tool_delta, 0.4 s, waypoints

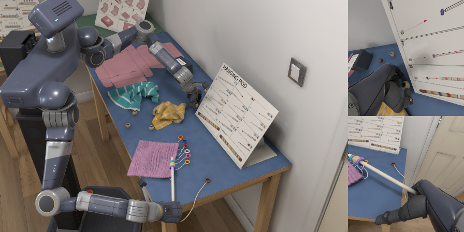R -38 1175 863, -1 91 42, 98 -6 16, 36, tips 60 -13 115, 21 42 62, 5 33 87, -10 37 59, -15 24 69. L 83 1139 1475, -1 98 -18, -45 -17 -88, 9, tips 18 -30 106, 18 -63 108, 6 -45 65, -10 -41 58, -21 -41 52. Base. Camera 1953, -1 63 78, 100 2 0

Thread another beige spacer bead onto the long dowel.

R499500501500500500499t500500501i500500500m500500501r499503498l502500499 L514587509467513496491t500499499i501505498m500500500r500500500l501500500 B500500500
